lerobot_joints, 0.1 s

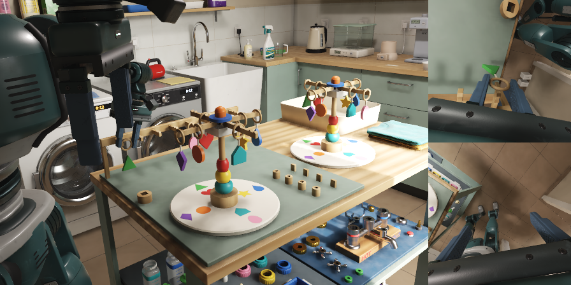R joints 123 66 -92 120 -64 107 -122, 339 -271 1237, 0 0 -100, 0 -100 0, 110. L joints 95 122 -114 138 -92 88 -33, 143 391 987, -22 -18 -96, -73 -62 29, 37. Torso joints 496. Base. Camera 489 -680 1372, -8 94 -34, 100 6 -5
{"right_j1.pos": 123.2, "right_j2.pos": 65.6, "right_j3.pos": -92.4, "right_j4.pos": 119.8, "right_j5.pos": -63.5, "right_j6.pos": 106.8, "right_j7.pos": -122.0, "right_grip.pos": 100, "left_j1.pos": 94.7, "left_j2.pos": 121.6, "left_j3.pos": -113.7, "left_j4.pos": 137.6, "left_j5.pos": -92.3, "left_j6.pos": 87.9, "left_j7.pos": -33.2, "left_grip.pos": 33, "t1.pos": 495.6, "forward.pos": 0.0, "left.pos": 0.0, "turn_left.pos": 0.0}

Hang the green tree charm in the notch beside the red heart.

{"right_j1.pos": 123.2, "right_j2.pos": 65.6, "right_j3.pos": -92.5, "right_j4.pos": 119.8, "right_j5.pos": -63.6, "right_j6.pos": 106.7, "right_j7.pos": -122.0, "right_grip.pos": 100, "left_j1.pos": 96.6, "left_j2.pos": 113.1, "left_j3.pos": -111.6, "left_j4.pos": 136.4, "left_j5.pos": -88.0, "left_j6.pos": 88.6, "left_j7.pos": -26.3, "left_grip.pos": 28, "t1.pos": 495.6, "forward.pos": 0.1, "left.pos": -0.1, "turn_left.pos": 0.0}
